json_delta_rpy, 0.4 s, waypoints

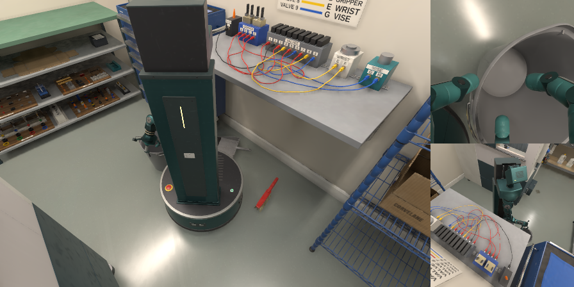R 204 371 310, 24 24 -94, 96 -21 20, 61, tips 0 -39 153, 34 19 152, -33 19 153. Base. Camera -790 -180 1391, 69 7 -72, 7 -100 -3

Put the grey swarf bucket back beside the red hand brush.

{"arm": {"position": {"x": -4.3, "y": -1.7, "z": -23.9}, "grip": 0.31, "thumb": {"thumb_x": 0.0, "thumb_y": 9.5, "thumb_z": 0.0}, "index": {"index_x": -8.0, "index_y": -4.5, "index_z": 0.0}, "middle": {"middle_x": 9.1, "middle_y": -5.0, "middle_z": 0.0}}}
